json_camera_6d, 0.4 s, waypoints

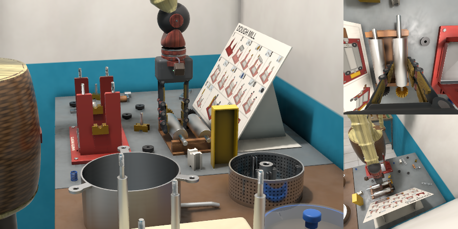R 6 23 1496, 0 95 30, -98 7 -20, 39. Camera 523, -1 -95 -30
{"arm": {"position": [0.006, 0.023, 1.496], "rotation": [0.213, 0.293, -0.932, -0.977, 0.068, -0.202], "gripper": 0.039}}

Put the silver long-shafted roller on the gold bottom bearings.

{"arm": {"position": [-0.071, -0.112, 1.445], "rotation": [0.204, 0.293, -0.934, -0.979, 0.072, -0.192], "gripper": 0.030}}
